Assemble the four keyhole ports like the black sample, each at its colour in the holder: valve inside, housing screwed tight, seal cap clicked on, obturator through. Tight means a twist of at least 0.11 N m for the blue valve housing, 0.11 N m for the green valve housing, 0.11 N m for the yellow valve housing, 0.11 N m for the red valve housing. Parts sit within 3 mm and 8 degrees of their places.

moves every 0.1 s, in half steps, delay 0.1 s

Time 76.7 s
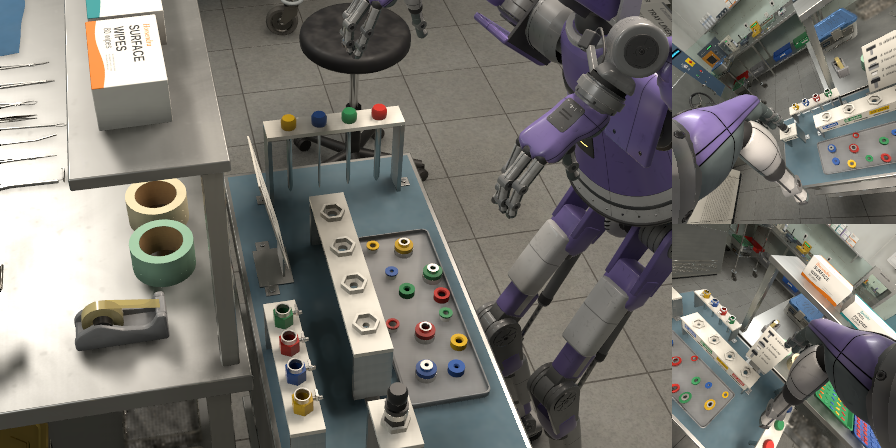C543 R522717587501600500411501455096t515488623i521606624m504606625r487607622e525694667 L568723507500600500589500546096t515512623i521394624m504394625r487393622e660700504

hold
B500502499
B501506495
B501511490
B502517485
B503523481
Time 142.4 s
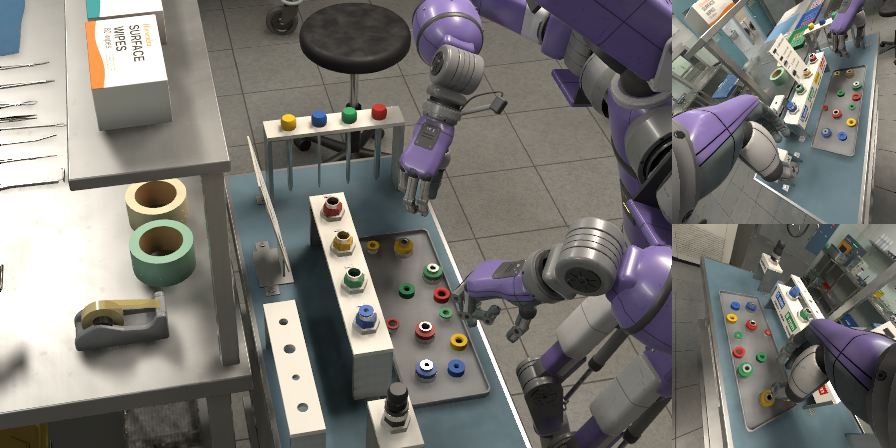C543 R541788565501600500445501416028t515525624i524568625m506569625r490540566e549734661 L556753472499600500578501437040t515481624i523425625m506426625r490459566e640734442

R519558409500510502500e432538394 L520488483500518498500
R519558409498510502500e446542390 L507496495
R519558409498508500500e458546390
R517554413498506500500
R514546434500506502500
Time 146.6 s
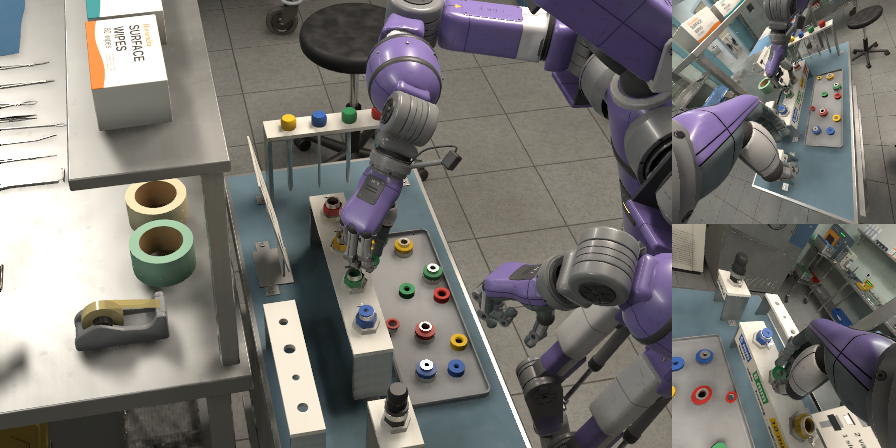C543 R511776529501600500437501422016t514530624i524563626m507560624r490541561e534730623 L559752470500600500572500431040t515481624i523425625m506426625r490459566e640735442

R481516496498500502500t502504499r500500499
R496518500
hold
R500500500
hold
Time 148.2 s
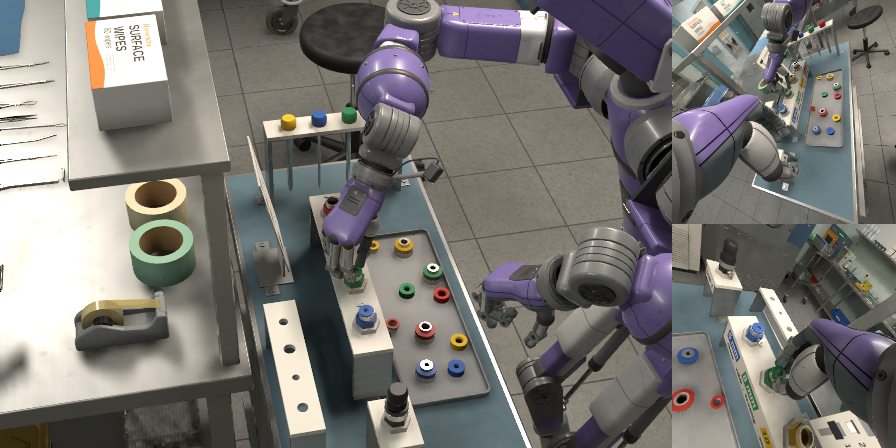C543 R508782529500600499437500422016t515531624i524563626m506560624r490541560e534734623 L559752470500600500572500431040t515481624i523425625m506426625r490459566e640735442

R500500500t500502500i500498500 Lt500496500i500504500m500505500
Rt500499500i500499500
Ri500501500m500501500 Lm500505500
Rt500498500i500502500m500502500 Lt500497500i500504500
Rt500498500i500503500m500503500 Li500501500
Rt500497500i500503500m500504500 Lt500500501
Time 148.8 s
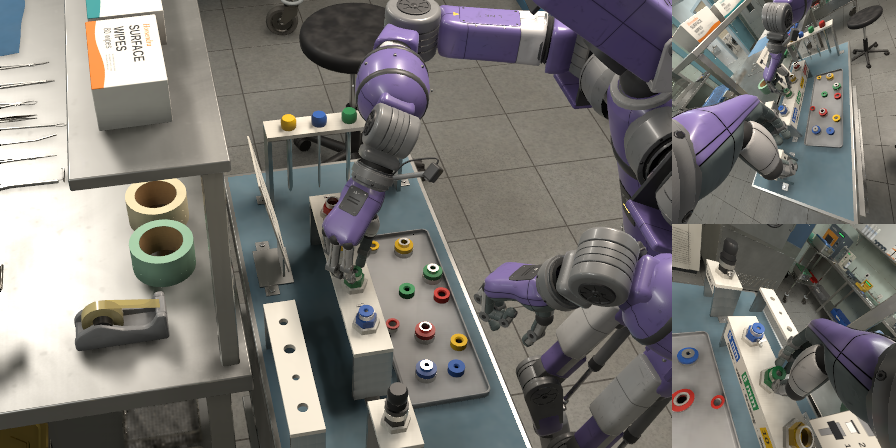C543 R508782529500600500437500422019t515529624i524564626m506561624r490541560e534734623 L559752470500600500572500431030t515476624i523430625m506431625r490459566e640735442

Rt500492500i500509500m500510501r500499502 Lt500499500i501500500m500502500
Rt500492500i499509500m500511501r500499504 Lt500497499i500502500r500500498
Rr500499504 Lt500498500i500499500m500501500r500501500
Rr500500503 Li500501500m500499500
Rr500500502 Lt500501501r500500501
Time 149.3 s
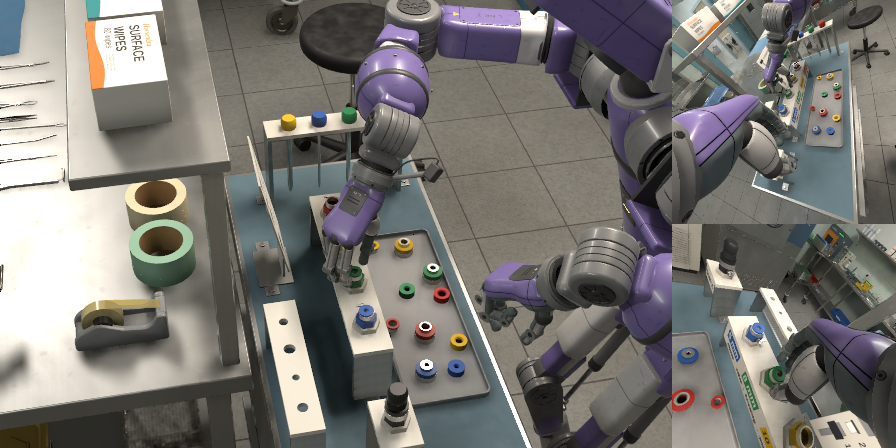C543 R509782529500600500437500422039t515520624i523575626m507574625r490540564e534734623 L559752470500600500572500431027t515474624i524431625m506433625r490460565e640735442

Rm500501500
R500488504r500500501 L495506509500496500500
R501468508 L489514528500486500500
R506456530500496500500 L480526551500472500500
R514456563500494500500e512476563 L473538572500460500500
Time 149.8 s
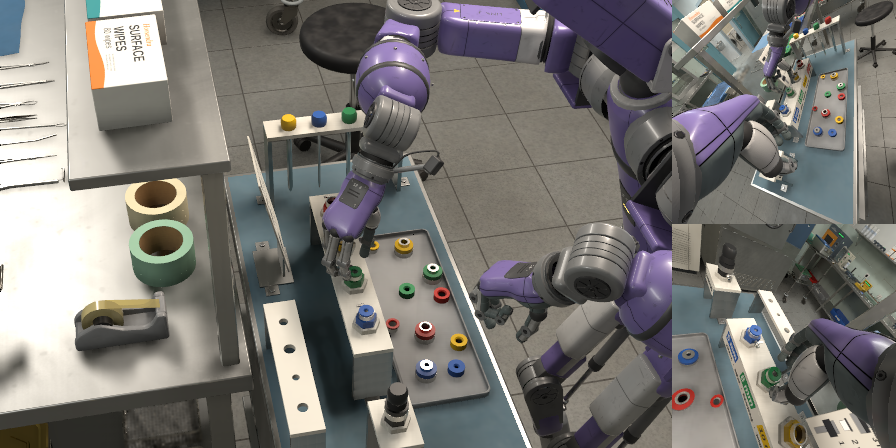C543 R509777531500600500438500421040t515519624i523575626m507575625r490540566e534732626 L557755476500600500579500439028t515475625i524432625m506432625r490460566e639735442

R519464592502492500500e521480586 L468546587500452500500
R521470602502492500500e530488597 L467546593500450500500
R521470606500492500500e541490604 L465548595500450500500
R521474604500492498500 L465550591500450500500
R521474604500490498500 L465550591500448502500e381460515
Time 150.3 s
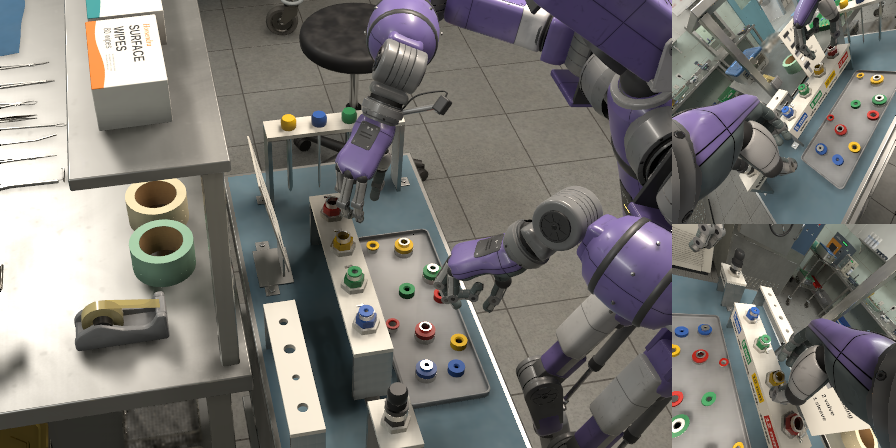C543 R515768557500600500444499417040t515519624i523575626m507575625r490540566e543728651 L548767499501600499598499479028t515475625i524432625m506432625r490460566e624729442

R521474604502490498500 L465548593500448502500e361458529
R521472604502492498500 L465546593500450502500e344462556
R521474604500492498500 L465548591502448502500e338476576
R521472606500492500500 L465546591502448502500e343482598
R521472604502492500500 L465546591500450502500
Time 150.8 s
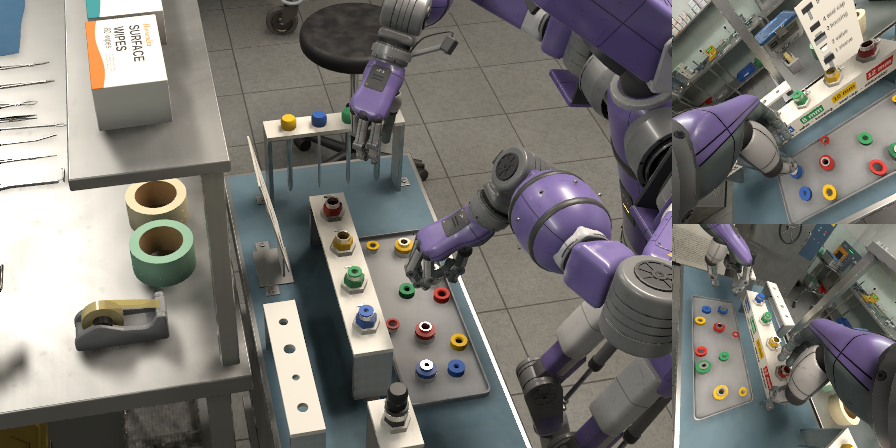C543 R520761585500600499450499413040t515519624i523575626m507575625r490540566e560730673 L538780523500600500597500525028t515475625i524432625m506432625r490460566e584721457

R523472606502492498500 L465548593500448500500
R521472606500490498500 L465548595500448500500
R521474602500490500500 L467548595500450500500e412526634
R521474602502492500500 L467550595500450502500e431514642
R517476589502494498500 L467548591500450502500e450516635
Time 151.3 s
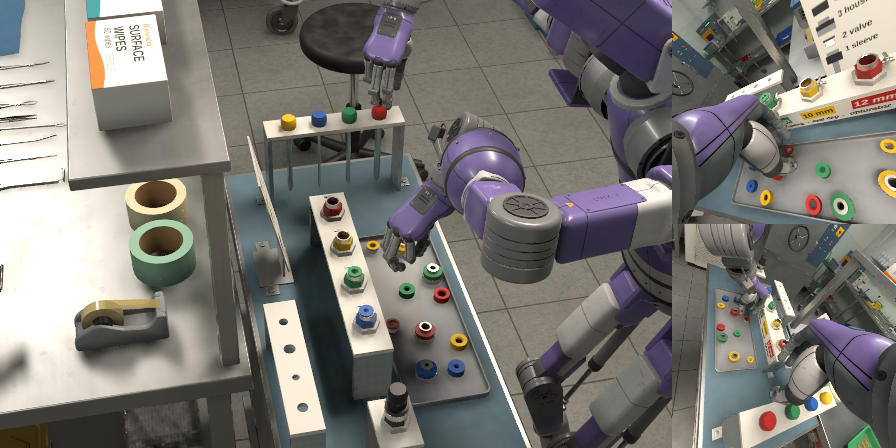C543 R526754613500600500458500409040t515519624i523575626m507575625r490540566e581732686 L529793548500600500575500567028t515475625i524432625m506432625r490460566e557726493

R514482565500494498500 L465546591500450502500e464542629
R507490537 L465546591500452500500e477578620
R502496516 L465546591500452500500e490598618
L471542576502458502500e504576598
R500500500 L480534553502470502500
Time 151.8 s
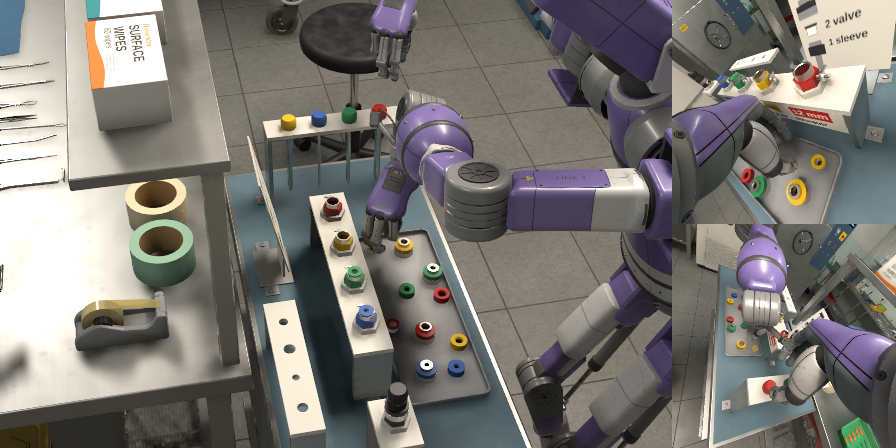C543 R528751622500600500460500408040t515519624i523575626m507575625r490540566e586733688 L521805571501600500539500592028t515475625i524432625m506432625r490460566e552744525

L488520530500484502500
hold
hold
hold
hold
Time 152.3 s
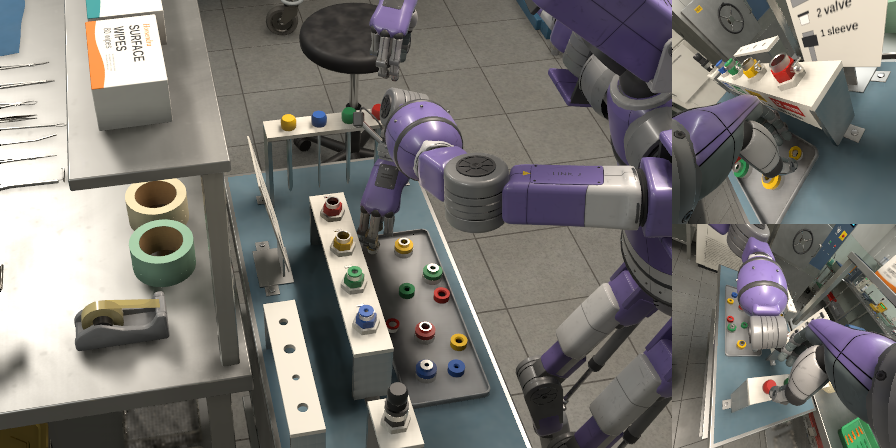C543 R528751622500600500460500408040t515519624i523575626m507575625r490540566e586733688 L519808575500600500532500595028t515475625i524432625m506432625r490460566e553746531

L498512502e502516500
L498526502e504532501
L500532500e506532501
R500500500 L500524500
L500514500
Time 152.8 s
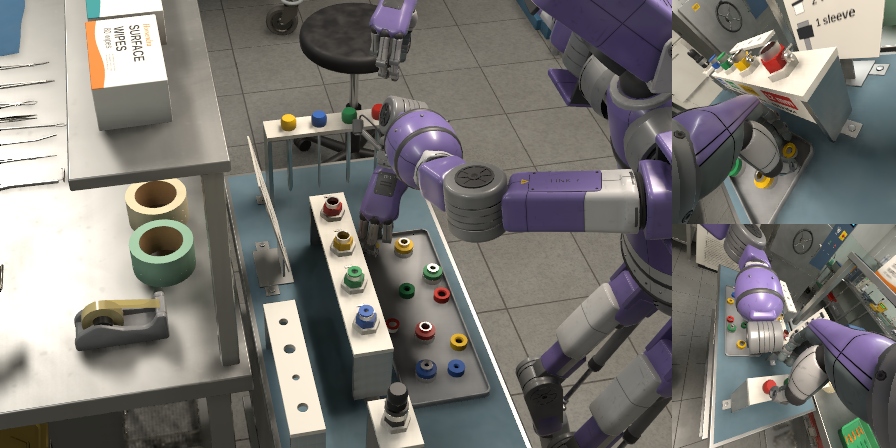C543 R528751622500600500460500408040t515519624i523575626m507575625r490540566e586733688 L519813575500600500532500595028t515475625i524432625m506432625r490460566e554752531

hold
hold
Lt500496500i500502500m500503500
Lt500494500i500504500m500505500
Lt500494500m500505500
Lt500495500i500504500m500505500
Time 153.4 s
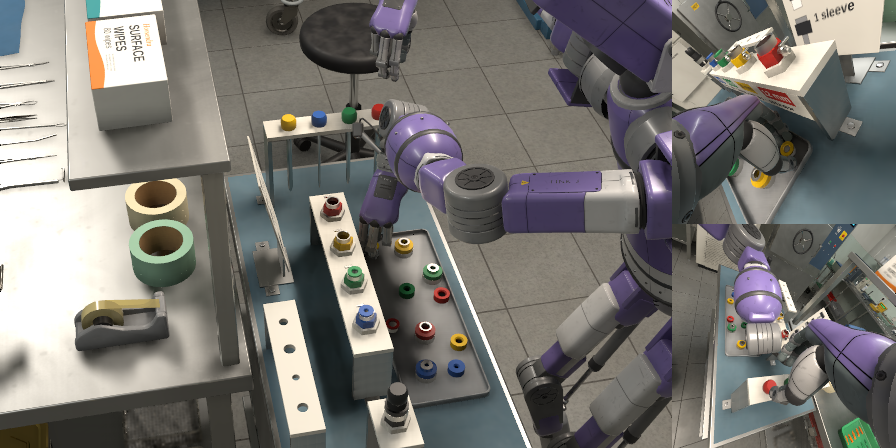C543 R528751622500600500460500408040t515519624i523575626m507575625r490540566e587733688 L519814575500600500532500595019t515470625i524435625m506436625r490460566e554752532

Lt500495500i500504500m500505500
Lt500500499m500501500
Lt500495499i499500500m500502499
L500502500t501494498r500500498
L500498500t501493499i499500500r500500497
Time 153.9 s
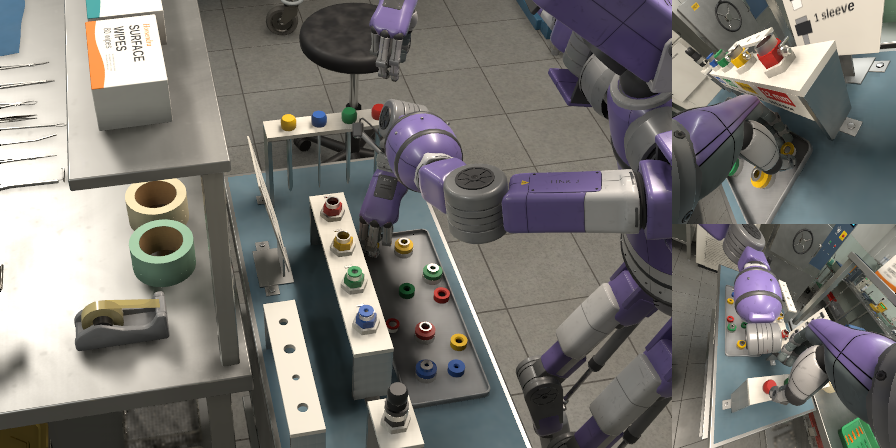C543 R528751622500600500460500408040t515519624i523575626m507575625r490540566e587733688 L519814575500600500532500595017t515468625i523436625m506437626r490459565e554752532

L500480500i500502499m500503499
L500458500t500495499i500503499r500500497
L500436498e493462491
L498422496500502500500e492442485
L492414487500512500500e491432475
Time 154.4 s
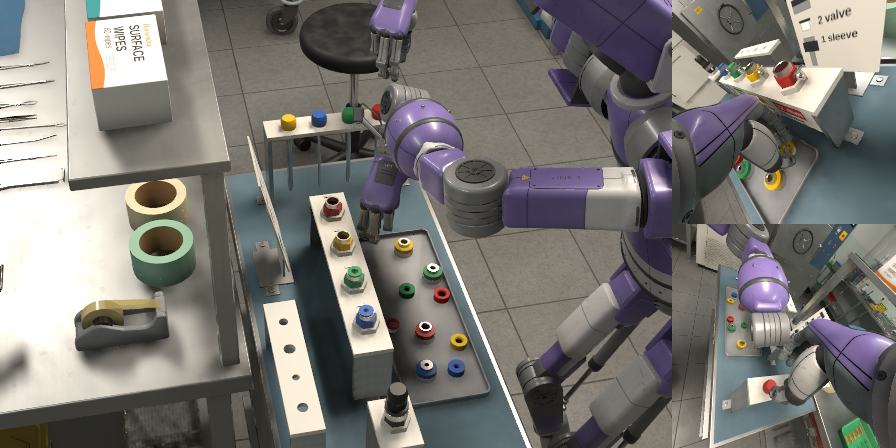C543 R528752622500600500460500408040t515519624i523575626m507575625r490540566e587733688 L519801575500600500533500594016t515468625i524436625m506437626r490459561e552744530

L487412475500524500500e493432459
L479422458500538500500e496440436
L469428443500552500500e503434411
L461440430500566498500e513428394
L458448423500574498500e525436378
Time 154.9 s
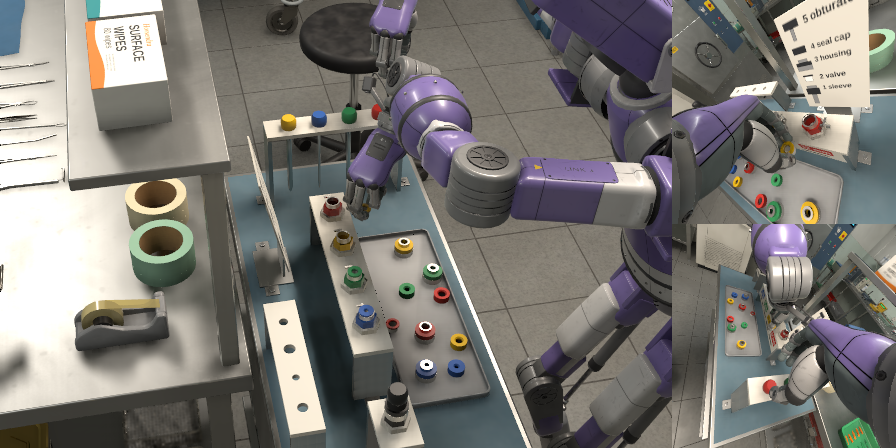C543 R528751622500600500460500408040t515519624i523575626m507575625r490540566e587733688 L512781563500600500567500574016t515468625i524436625m506437626r490459561e552726511

L462464424500572500500e532464381
L465476432500566500500e534496387
L479500458500542500500e520518433
L490518483500516500500
L498518498500504500500
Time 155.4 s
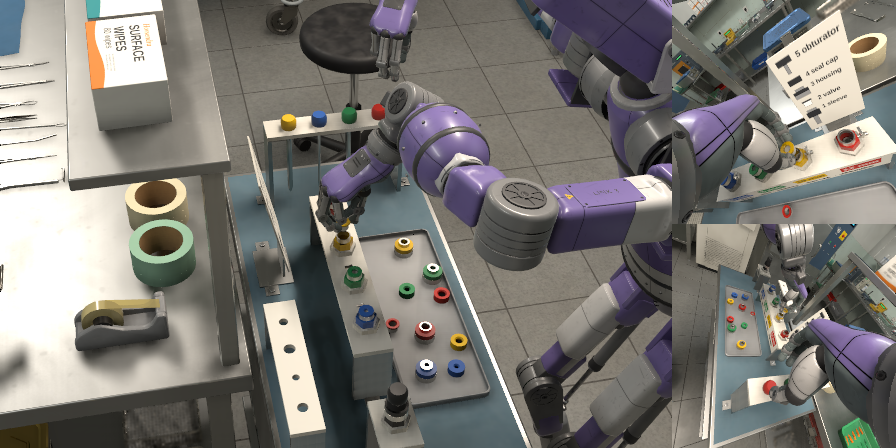C543 R528752622500600500460500408040t515519624i523575626m507575625r490540566e586733688 L505778549500600500593500537016t515468625i524436625m506437626r490459561e558724489

hold
hold
hold
L500506498
L500512498
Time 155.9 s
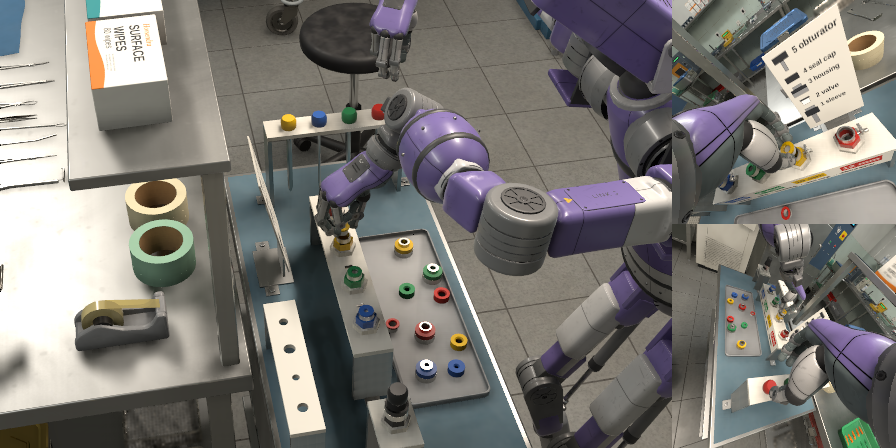C543 R528751622500600500460500408040t515519624i523575626m507575625r490540566e586733688 L505779549500600500593500537016t515468625i524436625m506437626r490459561e558725489

L500514498
L500514500
L500514500
L500510500
L500504500
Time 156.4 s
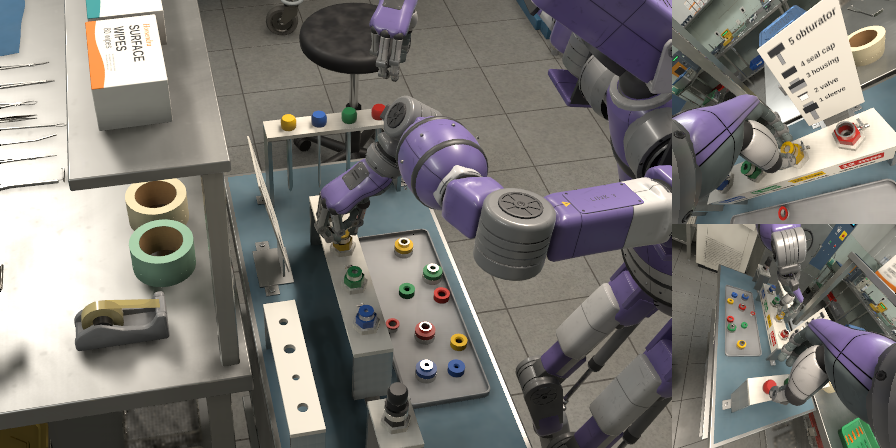C543 R528751622500600500460500408040t515519624i523575626m507575625r490540566e586733688 L505782549500600500593500537016t515468625i524436625m506437626r490459561e558727488

L500502500
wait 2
Lt500498499i500501500m500501499
Lt500499500i500499500m500500501
Lt500501500m500499500
Lt500502500i500498500m500498500
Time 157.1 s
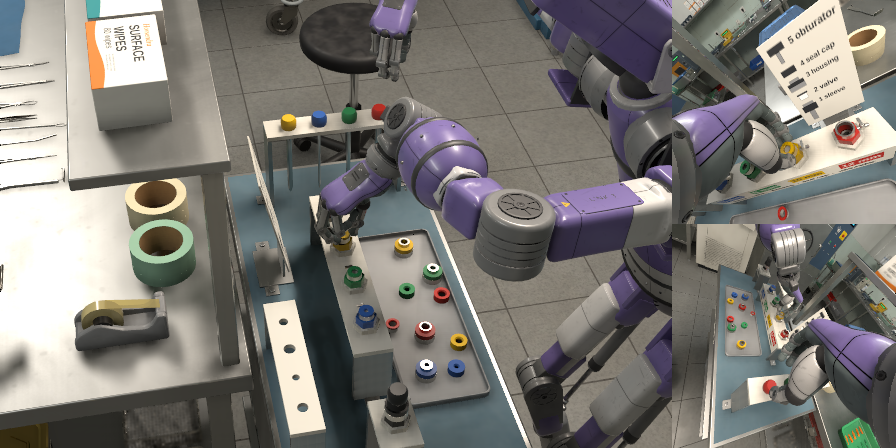C543 R528751622500600500460500408040t515519624i523575626m507575625r490540566e586733688 L505782549500600500593500537018t515469625i524435625m507437626r490459561e558727488

Lt500502500i500498500m500498499
Lt500503500i500497500m500497500
Lt500509500i500492500m500492500r500500502
Lt500510500i500490500m500491500r500500503
Li500494500r500500504
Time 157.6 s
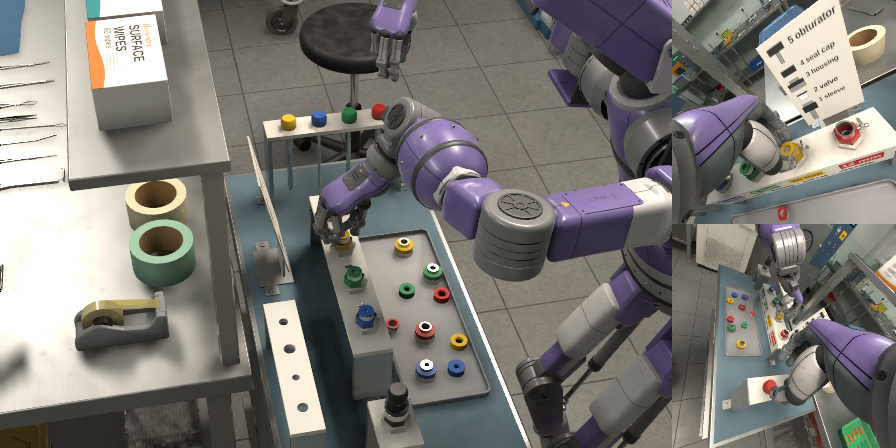C543 R528751622500600500460500408040t515519624i523575626m507575625r490540566e586733688 L505782549500600500593500537030t515475625i524429625m507431626r490460562e558727488

hold
hold
Lr500500501
R499506490500508502500 L503492494500502500500
R499518472500522502500 L510480485500506500500
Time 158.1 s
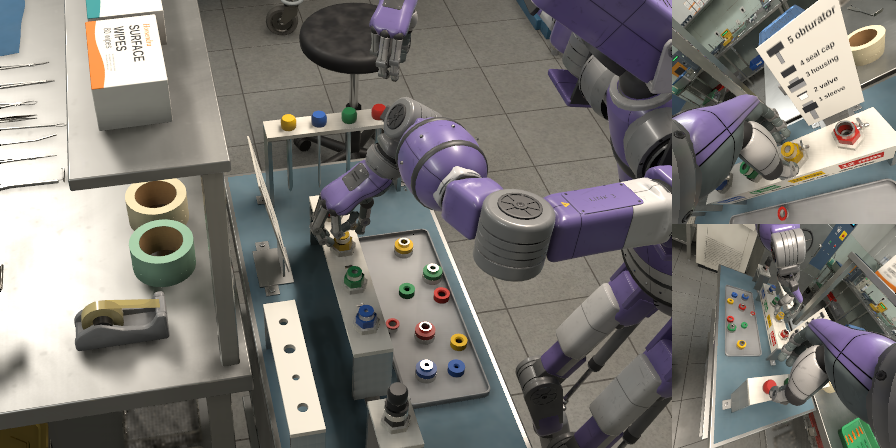C543 R528752621500600500458500409040t515519624i523575626m507575625r490540566e587733688 L505782548500600500593500536040t515481625i524425625m507426625r490460566e559727488

R498532450502540502500 L524470465500514500500
R497546426502560504500 L541468439500526500500e550482417
R497554410501570506500 L554468419500534500500e572486396
R498556403499574508500 L560470412500536500500e587492392
R496556404499576508500e385484436 L560470412500536500500e599496401
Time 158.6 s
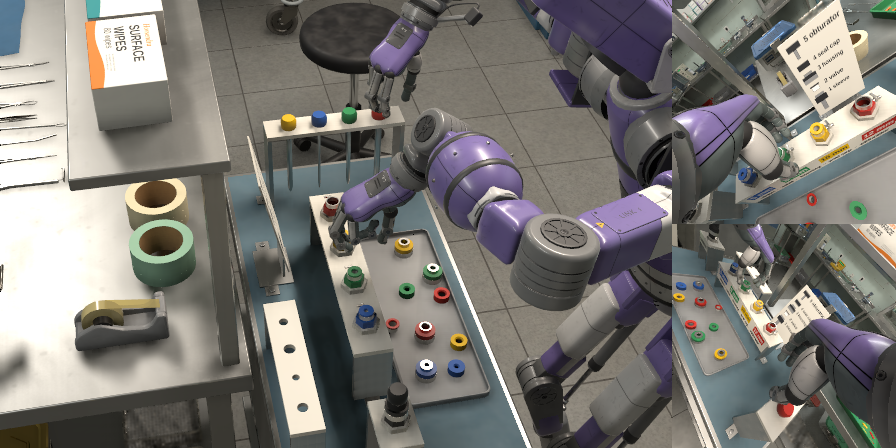C543 R527764603497600503418499443040t515519624i523575626m507575625r490540566e576733684 L516774532499600500599501513040t515481625i524425625m507426625r490460566e573724466

R494556406499576508500 L558470414500534498500
R494556404499578508500 L558468414500534498500
R496558402499578506500e357502336 L558472412500536498500
R494556404501576506500e385488317 L558470414500536498500
R494558404501576508500e413476305 L560470414500536500500
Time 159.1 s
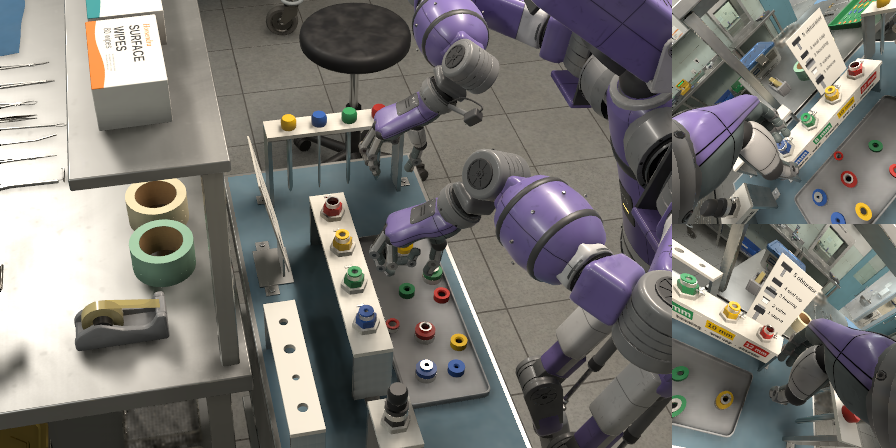C543 R526779578495600505400495508040t515519624i523575626m507575625r490540566e541730648 L532766510500600500598500481040t515481625i524425625m507426625r490460566e603726446

R494556406503576508500e446474305 L558468414500536500500
R494556406501578508500e472482310 L560470412500536498500
R494556406501576508500e496490323 L558470414500536498500
R496558406501576506500e512512335 L558470414500536500500
R496556406499574506500 L558470414500536500500
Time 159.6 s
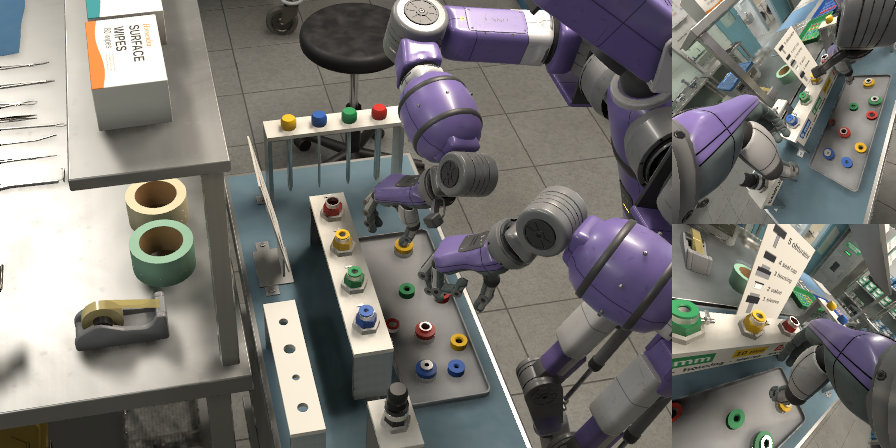C543 R524794553495599511430488570040t515519624i523575626m507575625r490540566e535728600 L547757487499600500587501451040t515481625i524425625m507426625r490460566e631732441

R495554410499570506500e533560373 L554472419500534498500
R494548422499562506500e541552390 L548474430498530498500
R495536446499544506500e537536423 L536482447498524498500
R498522468499526504500e526522452 L522488467500516498500
R498510486 L510496487500506498500
